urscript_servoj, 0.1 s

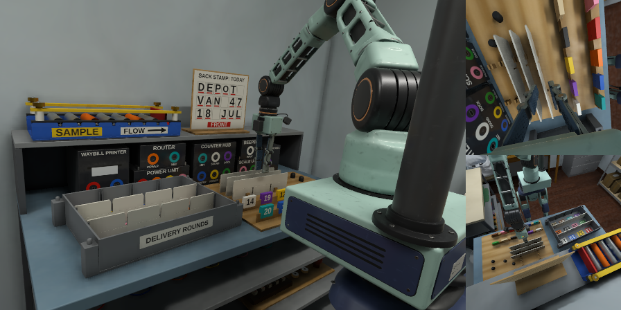R joints 40 46 24 91 -23 48 -96, 532 -218 901, 0 0 -100, -100 2 0, 28. Torso joints 392. Base. Camera -196 522 1171, 75 -62 -23, -62 -78 9
servoj([0.6965, 0.8114, 0.4145, 1.5799, -0.3996, 0.8386, -1.6761])
rq_move(203)
set_torso([0.392])
set_base([0.000, 0.000, 0.0000])

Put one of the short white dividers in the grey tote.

servoj([0.7015, 0.8264, 0.4050, 1.5563, -0.4066, 0.8398, -1.6831])
